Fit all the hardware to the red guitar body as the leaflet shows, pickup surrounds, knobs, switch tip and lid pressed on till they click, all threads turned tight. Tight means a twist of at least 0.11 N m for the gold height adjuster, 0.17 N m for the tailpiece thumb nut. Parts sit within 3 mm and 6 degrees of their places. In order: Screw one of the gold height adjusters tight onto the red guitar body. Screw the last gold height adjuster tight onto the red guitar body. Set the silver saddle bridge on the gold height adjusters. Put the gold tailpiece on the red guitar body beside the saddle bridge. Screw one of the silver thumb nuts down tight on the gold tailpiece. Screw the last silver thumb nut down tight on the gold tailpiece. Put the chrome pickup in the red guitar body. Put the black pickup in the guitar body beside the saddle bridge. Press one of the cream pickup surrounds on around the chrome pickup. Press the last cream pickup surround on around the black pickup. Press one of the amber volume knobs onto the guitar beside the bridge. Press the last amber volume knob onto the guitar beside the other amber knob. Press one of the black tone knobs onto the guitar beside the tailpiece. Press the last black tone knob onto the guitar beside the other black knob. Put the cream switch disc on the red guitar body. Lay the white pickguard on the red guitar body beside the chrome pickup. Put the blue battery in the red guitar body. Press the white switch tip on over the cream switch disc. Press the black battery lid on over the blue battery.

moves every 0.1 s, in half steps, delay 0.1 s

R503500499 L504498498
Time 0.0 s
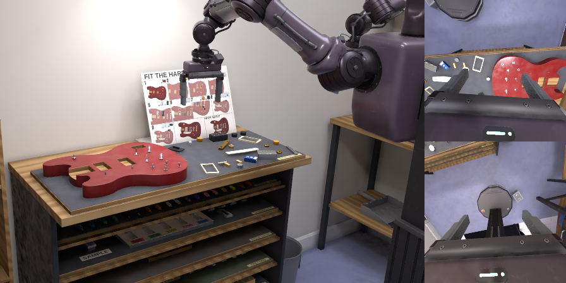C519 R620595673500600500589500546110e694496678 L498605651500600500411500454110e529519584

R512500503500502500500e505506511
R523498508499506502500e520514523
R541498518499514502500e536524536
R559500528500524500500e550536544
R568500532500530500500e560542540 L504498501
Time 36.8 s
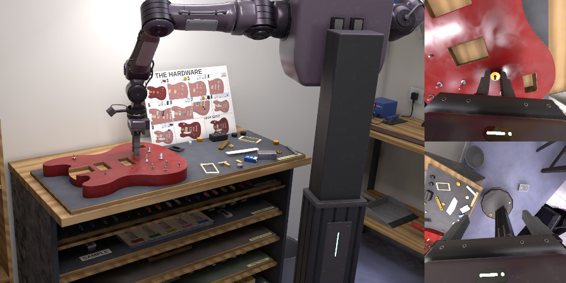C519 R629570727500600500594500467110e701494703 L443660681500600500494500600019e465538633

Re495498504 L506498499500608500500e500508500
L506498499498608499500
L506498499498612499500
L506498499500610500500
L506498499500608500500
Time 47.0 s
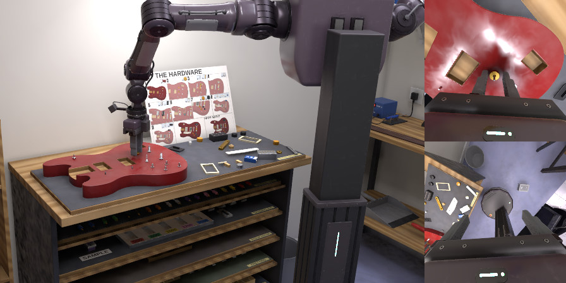C519 R629570727500600500594500467110e701494703 L443661682501600500512500599030e465538633

L503498499499392502500
L503498499500392500500
L501498498500392500500
L501498498500394500500
L503498499500394500500
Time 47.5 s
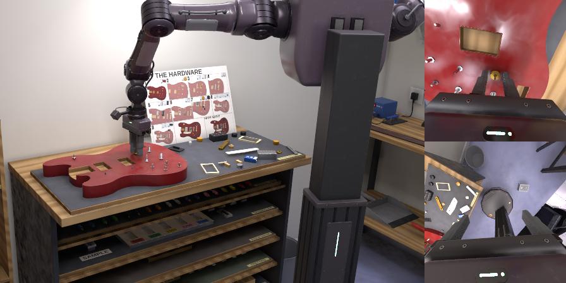C519 R629570727500600500594500467110e701494703 L443661682501600500421501561030e465538633

L504498498500392500500
L504498498500392500500
L503498499500392500500
L503498499500392500500
L501498498500394500500
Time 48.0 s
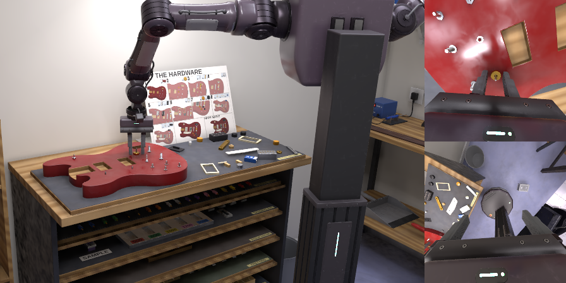C519 R629570727500600500594500467110e701494703 L443661682501600500407501464030e465538633

L501498498500394500500
L501498498500396500500
L503498499500412500500
L503498499500434500500
L504498498500466500500
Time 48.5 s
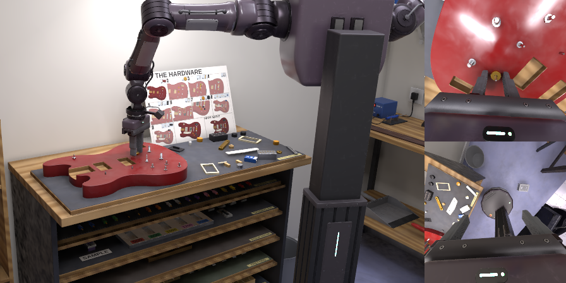C519 R629570727500600500594500467110e701494703 L443661682500600501472501404030e465538633

L502498497500490500500
hold
L501498498500500500469
hold
hold
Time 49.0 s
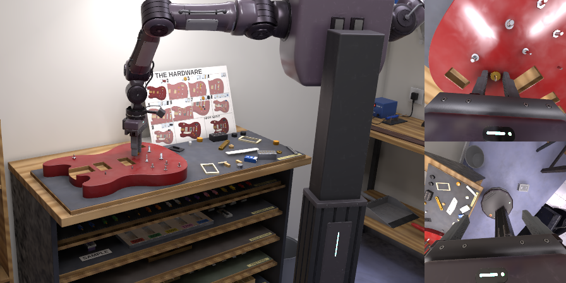C519 R629570727500600500594500467110e701494703 L443661682501600500482501402030e465538633

hold
hold
hold
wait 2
L504498501502546501500
L504498501502592501500
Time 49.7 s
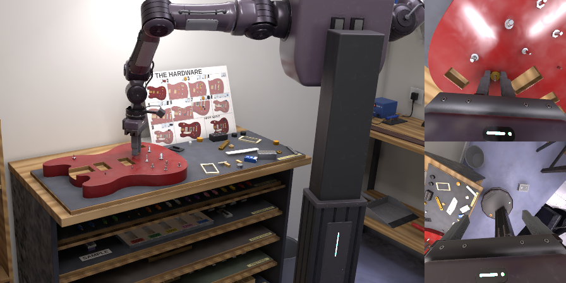C519 R629570727500600500594500467110e701494703 L443661681500600500477500403020e465538633

L504498501500608500500
L504498501500608500500
L504498501500608500500
L504498501500610500500
L504498501501610498500
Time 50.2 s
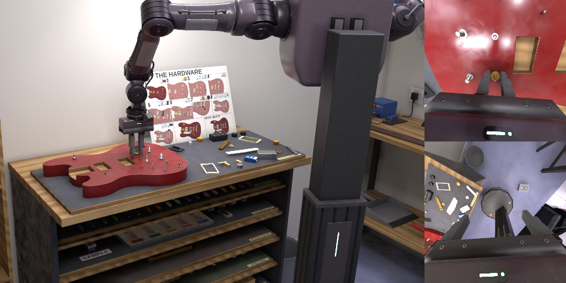C519 R629570727500600500594500467110e701494703 L443661681500600500405500468020e465538634

L504498501501608498500
L504498501500608500500
L504498501500610500500
L504498501501610498500
L504496501501610498500
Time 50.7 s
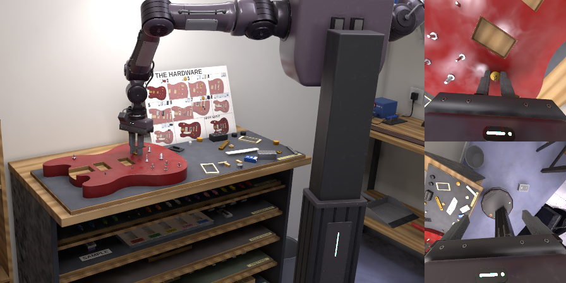C519 R629570727500600500594500467110e701494703 L443661681500600499424501564020e465538634

L504496501501610498500
L504498501501610498500
L504498501500608500500
L504498501500608500500
L504498501501610498500
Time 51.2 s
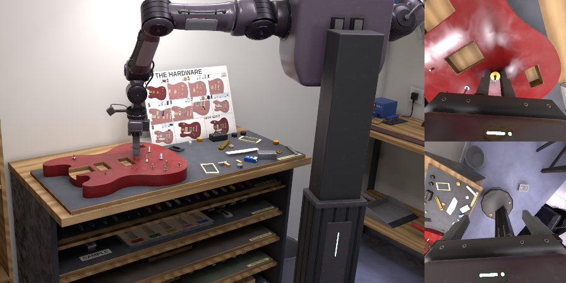C519 R629570727500600500594500467110e701494703 L443661681500600499516501599020e465538634

L504496501501610498500
L504498501500608500500
L504498501503608499500
L504496501501610498500
L504496501500610500500
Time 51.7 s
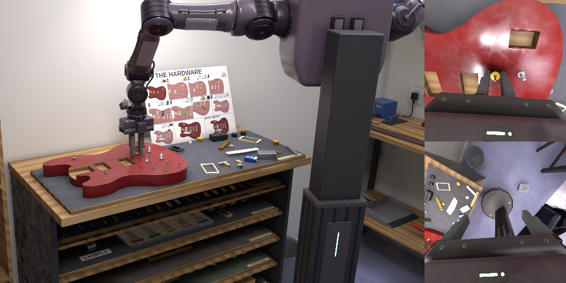C519 R629570727500600500594500467110e701494703 L443661681499600500593501537020e465538634

L503496502501610498500
L503498499501606498500
L504498498500588500500
L502498497500566500500
L502498497500538500500
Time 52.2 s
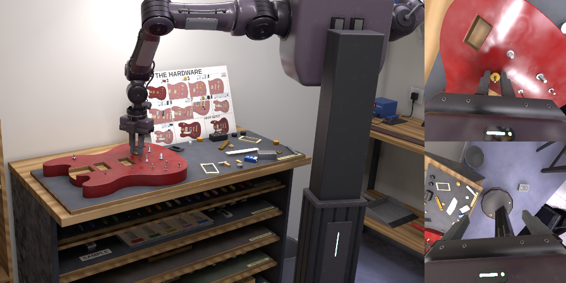C519 R629570727500600500594500467110e701494703 L444661682500600500586500449020e465537634

hold
hold
hold
L501498498500500500510
L501498498500500500508
hold
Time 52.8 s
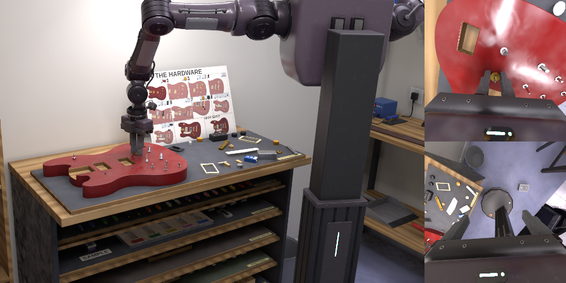C519 R629570727500600500594500467110e701494703 L443661682500600500580500440024e465537634

hold
hold
hold
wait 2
L502480497
L507460500500500500506
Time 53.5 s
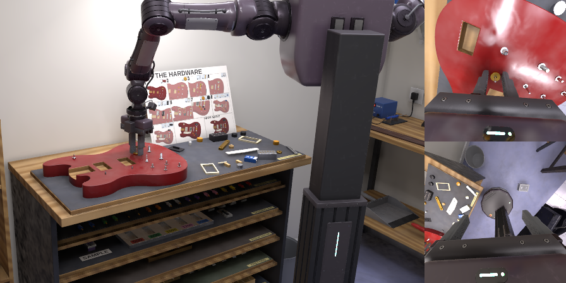C519 R629570727500600500594500467110e701494703 L443658682500600500580500440027e465536634

L534450511500492500500
L566452523500484500500
L590470532499468502500
L604490539500452500500
L608498540500446500500
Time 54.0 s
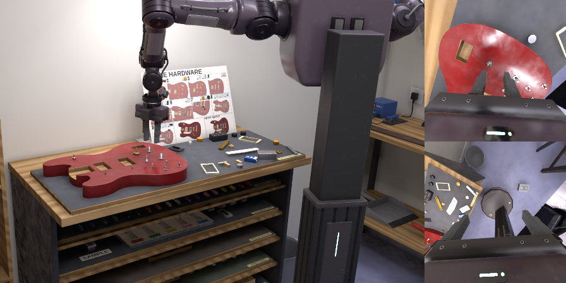C519 R629570727500600500594500467110e701494703 L462651689500600500592500461033e466533632

L608498540500446500500
L608500540500446500500
L608500540500446500500
L610498538500444500500
L608498537500444500500
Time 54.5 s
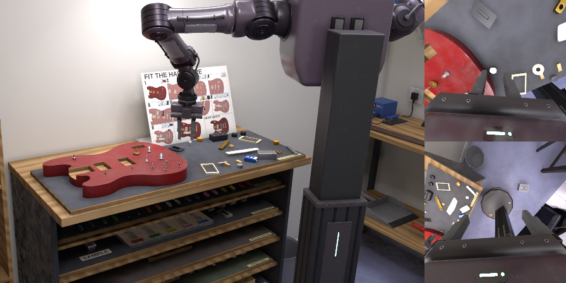C519 R629570727500600500594500467110e701493703 L491651700500600500599500512033e464545642

L607498539500446500500
L608498540500446500500e515566578
L608498540500444500500e525566587
L608500540500444500500e530552598
L610500538500446500500e539534611
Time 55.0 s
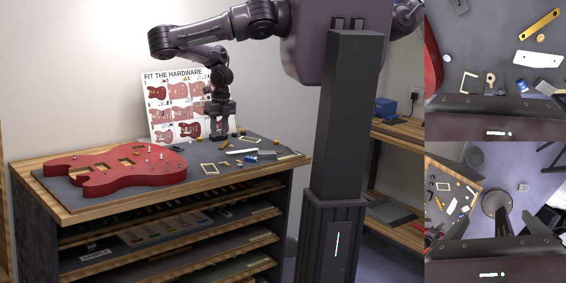C519 R629570727500600500594500467110e701493703 L521651711500600500580500560033e469562663

L607498539500446500500e544514617
L607498539500444500500e555498622
L607498539500444500500e567486623
L607500539500444500500e577478618
L605502537500444500500e587468610
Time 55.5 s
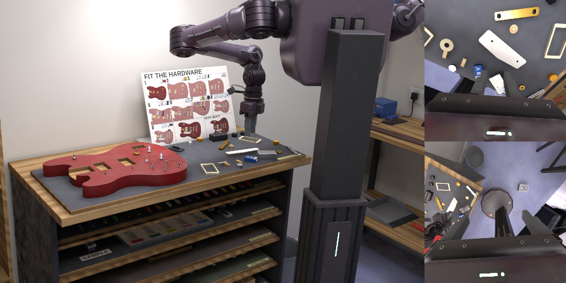C519 R629570727500600500594500467110e701494703 L550651723500600500540500592033e486561696

L605510537500446500500e598470598
L603522536500450500500e599492575
L585542528500466500500
L561560520501484498500
L530556509
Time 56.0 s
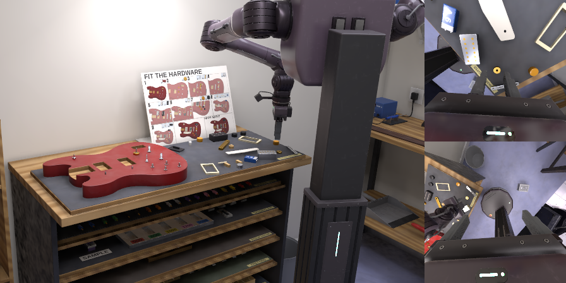C519 R630570727499600500594500467110e701494703 L575660732499600499504501600033e510562713

L507540500
L497522498
hold
hold
hold
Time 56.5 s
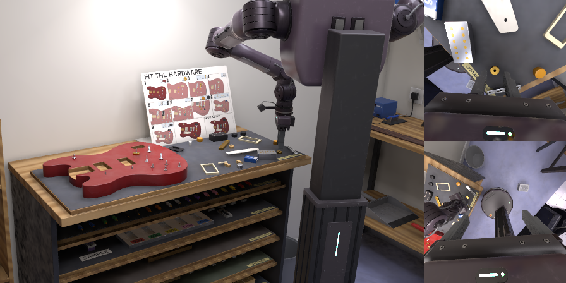C519 R629570727500600500594500467110e701494703 L576666733500600500504500600033e512565713

hold
hold
hold
L495500497
hold
hold
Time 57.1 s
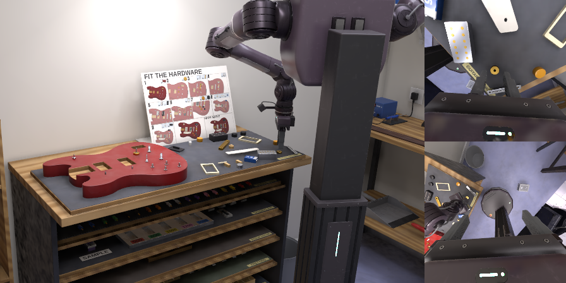C519 R630570727499600500594500467110e701494703 L576666733500600500504500600033e512566713

hold
L499512497500498500500
L499524497
L498524496
L497520498500500500500
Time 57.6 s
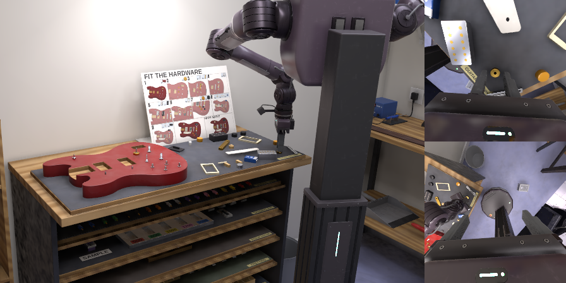C519 R630570727499600500594500467110e701494703 L576670733500600500503500600033e513568712

hold
L499502497
hold
L499498497500500500466
hold
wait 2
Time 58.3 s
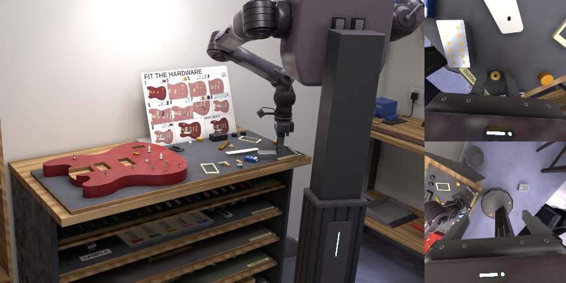C519 R630570727499600500594500467110e701494703 L576672732500600499503501600020e513568712

L498500499
hold
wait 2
L498482499
L498460499503500499500
L493432496502498501500e480464508
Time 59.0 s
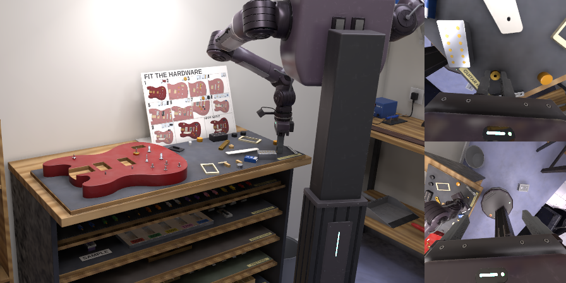C519 R630570727499600500594500467110e701494703 L576669733500600500503500600019e512567712

L483414489500492500500e471458504
L461418476500474500500e451452494
L435436463500458500500e439436487
L423460457498450499500e430442475
L418482454497446501500e425472457
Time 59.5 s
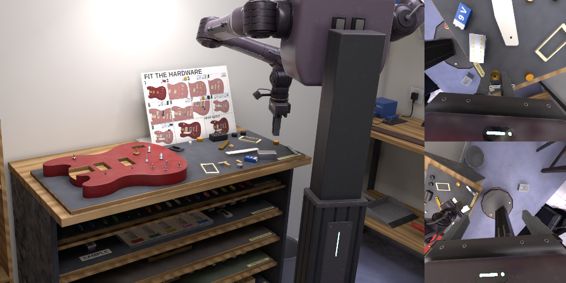C519 R630570727499600500594500467110e701494703 L566650728500600501480499598019e497552709

L414494452497446501500e426492442
L416498450500446500500e426498431
L417500451500446500500e428492425
L417500451500446500500
L418498454500446500500
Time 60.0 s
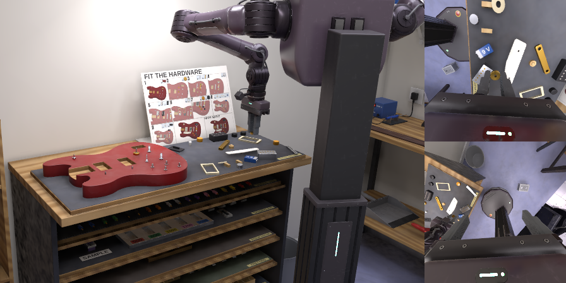C519 R629570727499600500594500467110e701494703 L543649715500600500433500575019e477550689

L418500454500446500500
L418500454499446502500
L419500452499446502500
L418498454500446500500
L418498454500446500500
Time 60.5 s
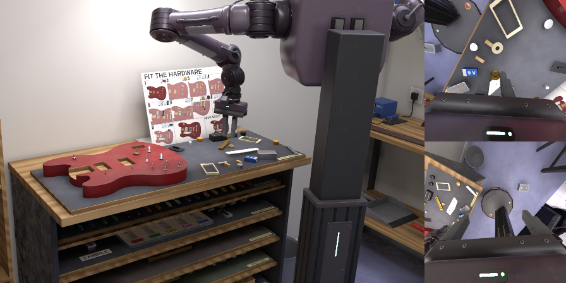C519 R629570727500600500594500467110e701494703 L517649701500600500403500526019e465546660

L418500454500448500500
L419500452500448500500
L418498454500446500500
L419498455500446500500
L420500453499446502500
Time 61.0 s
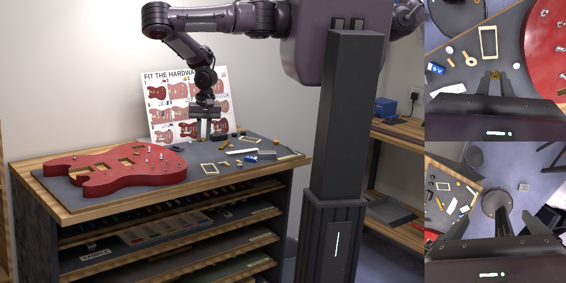C519 R629570727500600500594500467110e701494703 L496649690500600500402500480019e465539633

L420500453499446502500
L419498455502446501500
L418498454502446501500e520486446
L418498454500448500500e519494455
L420498453500448500500e516498465
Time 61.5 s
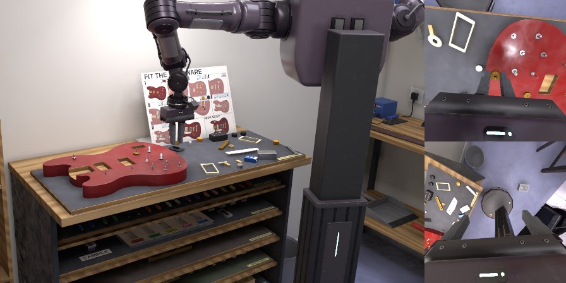C519 R629570727500600500594500467110e701494703 L471649676500600500429500430019e471534617

L420504453499456502500
L425510457499468502500
L446516469500482500500
L471520483
L490512493
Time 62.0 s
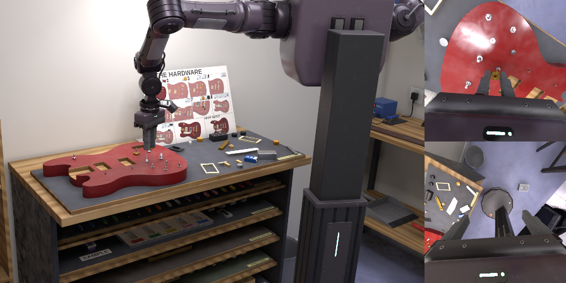C519 R629570727500600500594500467110e701494703 L455652667501600500449500414019e472534614

L499502497
hold
hold
hold
hold
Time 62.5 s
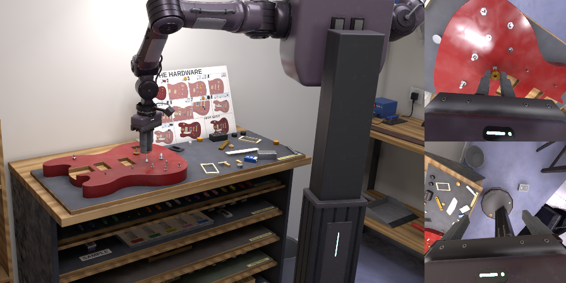C519 R629570727500600500594500467110e701494703 L454653666500600500449500414019e472534614

L506498499
hold
hold
hold
hold
L503500499502500501500
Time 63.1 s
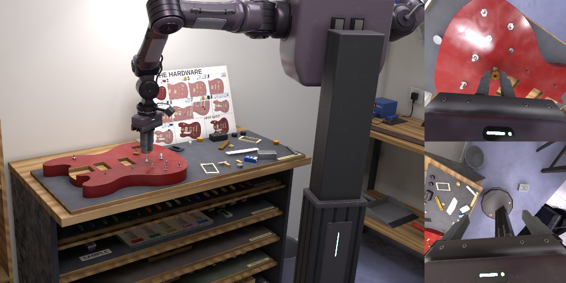C519 R629570727500600500594500467110e701494703 L454653666500600500449500414019e472534614

L501504498
L501508498
L503508499
L503508499
L501510498
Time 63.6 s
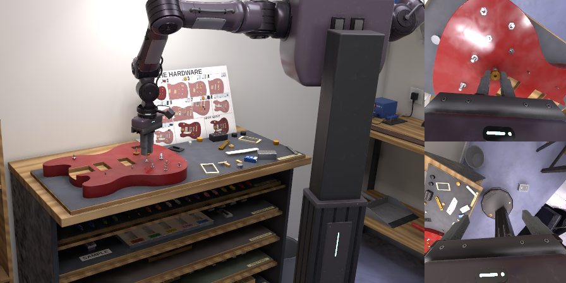C519 R629570727500600500594500467110e701494703 L454655666500600500449500414019e471534615

L502510497
L504508498
L503508499
L501508498
L502510497
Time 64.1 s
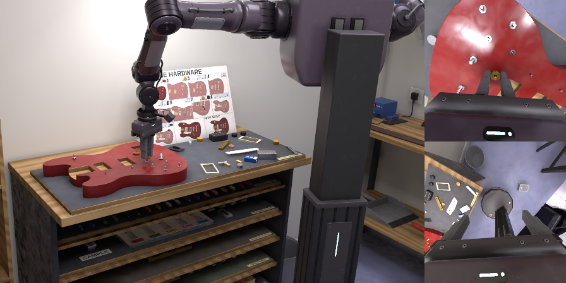C519 R629570727500600500594500467110e701494703 L454659666500600500449500414019e470535617

L504508498
L503506499
hold
hold
L501502498500546500500
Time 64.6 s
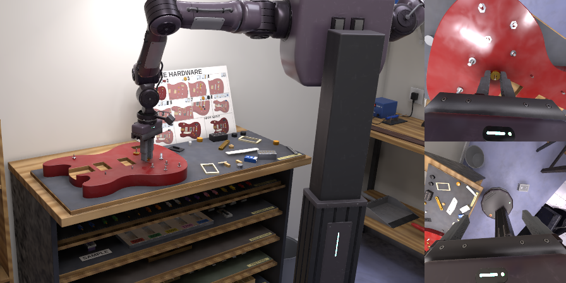C519 R629570727500600500594500467110e701494703 L454660666500600500449500414019e470535618

L501502498500592500500
L501502498500608500500e498500503
L501502498500610500500
L501502498500610500500
L503502499500608500500
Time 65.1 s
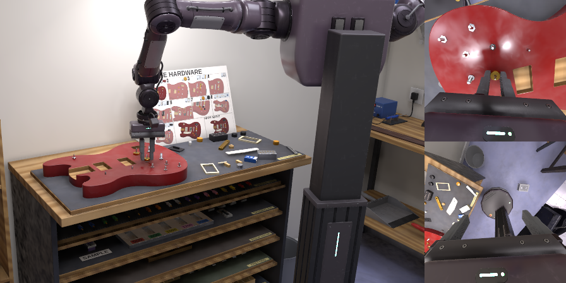C519 R629570727500600500594500467110e701494703 L454660666500600500400500492019e469534620

L503502499500610500500
L503502499500610500500
L503502499500610500500e498500503
L503502499500610500500
L503502499500610500500
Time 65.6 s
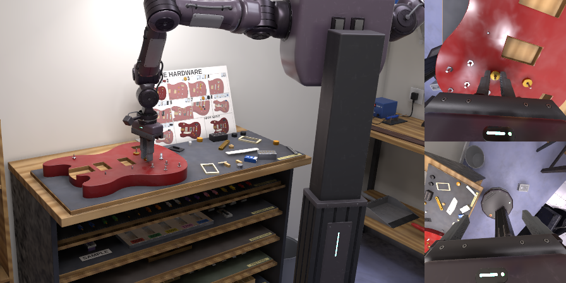C519 R629570727500600500594500467110e701493703 L454660666500600500442500582019e469533621

L503502499500610500500
L503502499500610500500
L503502499500610500500
L503500499500610500500
L503500499500610500500e499502502
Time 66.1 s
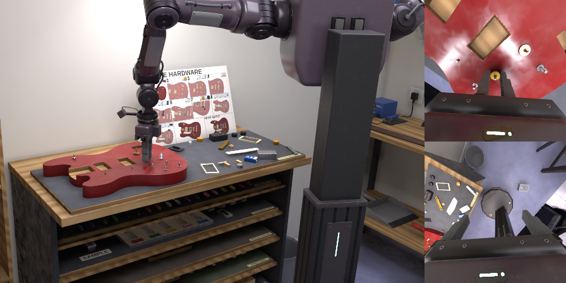C519 R629570727500600500594500467110e701493703 L454660666500600500550500586019e468531623

L503500499500610500500
L503500499500610500500
L503500499500608500500
L503500499501608498500
L503500499501608498500
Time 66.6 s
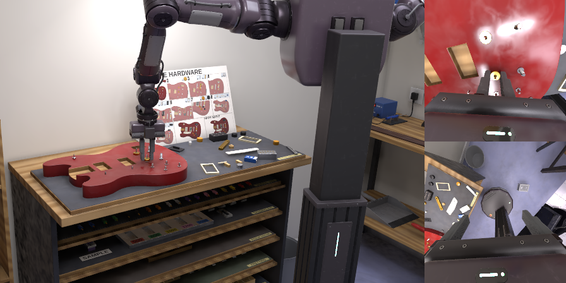C519 R629570727500600500594500467110e701493703 L454660666500600500599500511019e468530624

L503500499500608500500
L503500499500610500500e499504502
L503500499500606500500
L503500499500588500500
L501500498500564500511
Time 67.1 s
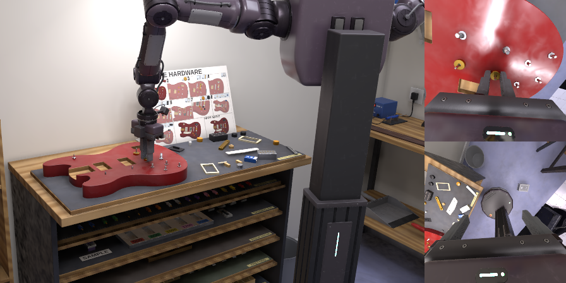C519 R629570727500600500594500467110e701493703 L454660666500600500565500424019e468530625

L503500499500534500500
L503500499500512500500
hold
hold
L502498497
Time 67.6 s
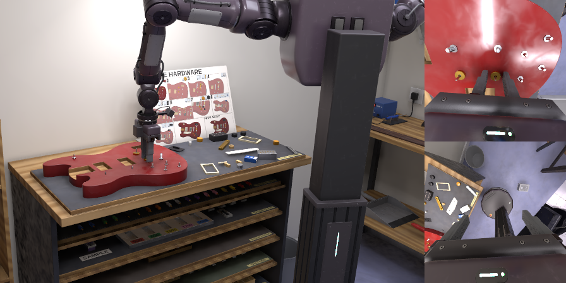C519 R629570727500600500594500467110e701493703 L454660667500600500552500415030e468529625

L502498497500492500500
L502498497500454500500
L501498498500412500500
L501498498500396500500
L503498499500394500500
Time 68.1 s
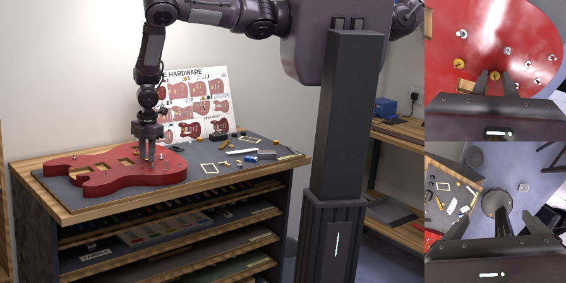C519 R629570727500600500594500467110e701493703 L454660666500600500589499455030e468530625

L503498499500392500500e502508494
L501498498500392500500
L501498498499394502500
L503498499499394502500
L503498499500392500500
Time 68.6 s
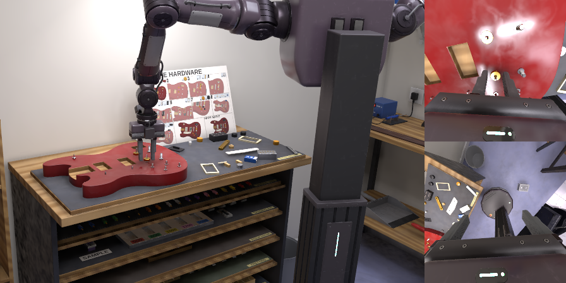C519 R629570727500600500594500467110e701494703 L454660666500600500579500561030e468531624

L503498499500392500500
L501498498500392500500e502508489
L501498498500394500500
L501498498499394502500
L503498495499392502500
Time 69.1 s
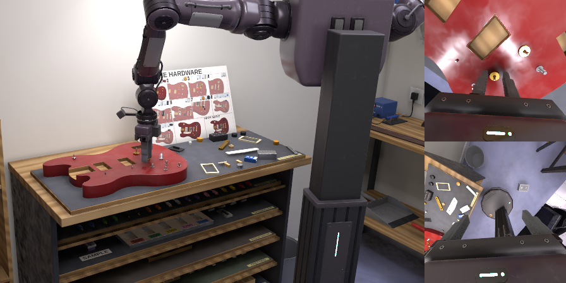C519 R629570727500600500594500467110e701494703 L454660666501600500499500600030e469532622

L503498499502392501500
L503498499500392500500
L503498499500394500500e501510496
L501498498500394500500
L501498498500392500500
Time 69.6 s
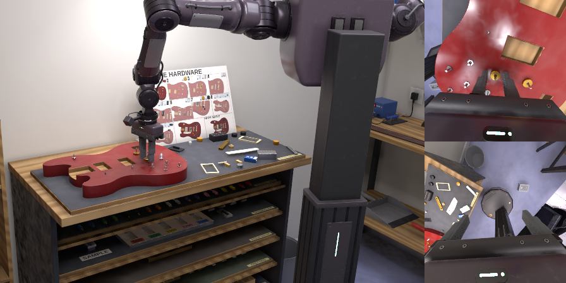C519 R629570727500600500594500467110e701493703 L454660667500600501414500551030e469533621

L502498497500392500500
L503498499500394500500
L503498499500394500500e501512496
L501498498500392500500
L501498498500396500500
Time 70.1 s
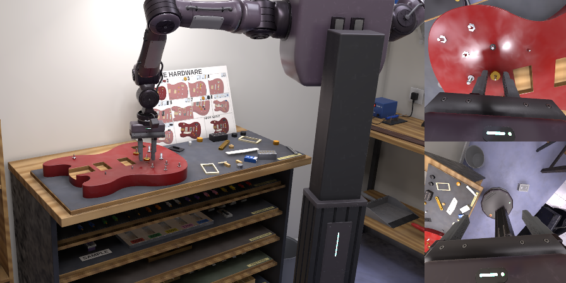C519 R629570727500600500594500467110e701493703 L454660667500600500412500453030e470534619

L504498498500414500500
L503498499500436500500
L503498499500464500500
hold
hold
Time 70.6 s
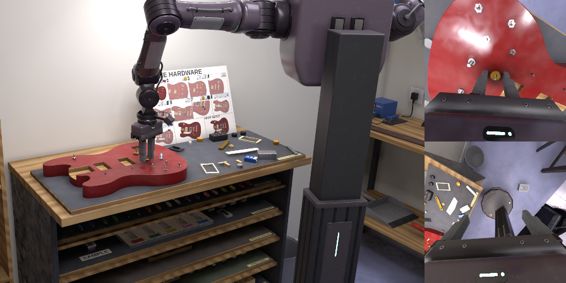C519 R629570727500600500594500467110e701493703 L454660667500600500446500416030e470535619

L501498498500500500469
hold
hold
hold
hold
hold
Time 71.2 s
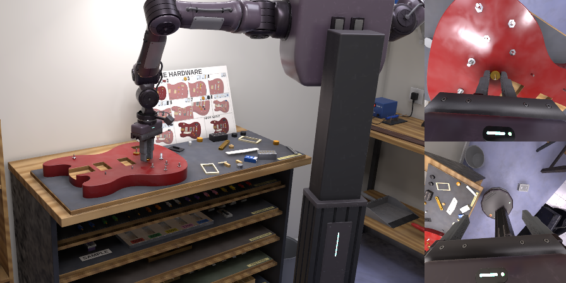C519 R629570727500600500594500467110e701493703 L454660667500600500446500416020e470535619

hold
hold
L504498498500546500500e501502496
L504498498500592500500
L504498498500606500500
L504498498500608500500
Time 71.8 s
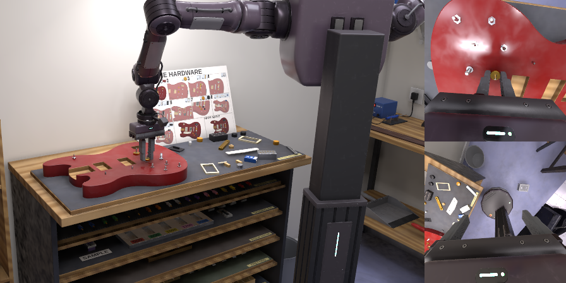C519 R629570727500600500594500467110e701493703 L454660667500600500410500456019e470534619

L502498497500608500500
L502498497500606500500
L502498497500608500500
L501498498500608500500e499500502
L501498498500608500500
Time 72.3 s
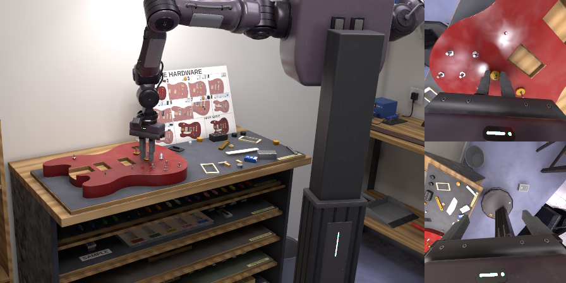C519 R629570727500600500594500467110e701494703 L454660667500600500422500563019e469533621

L501498498500608500500
L501498498500606500500
L501498498500606500500
L501498498500608500500
L501498498500608500500e499500502
